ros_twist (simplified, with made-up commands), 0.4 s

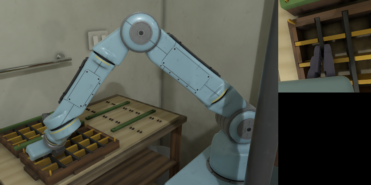R 519 401 46, 61 1 -79, 2 -100 0, 7. Base. Camera -173 700 500, 64 -69 -33, -73 -68 -1

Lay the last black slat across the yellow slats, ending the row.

twist: {linear: {x: 0.000, y: 0.000, z: 0.000}, angular: {x: 0.00, y: -0.01, z: 0.00}}
gripper: {position: 0.000}
cmd_vel: {linear: {x: 0.000, y: 0.000}, angular: {z: 0.000}}
